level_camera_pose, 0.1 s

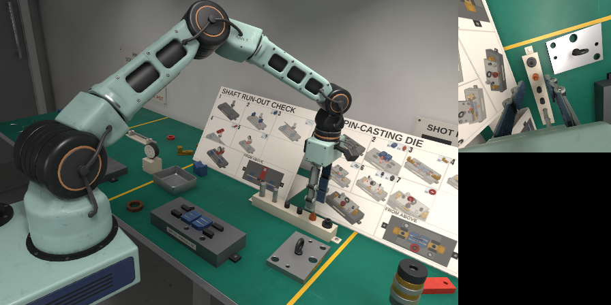R 261 506 820, 0 100 0, -66 0 -75, 49. Base. Camera 601, 2 42 91, 100 -5 0
R565626455500600500434500425049 B500500500

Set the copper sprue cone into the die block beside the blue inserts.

R565629454500600500434500425027
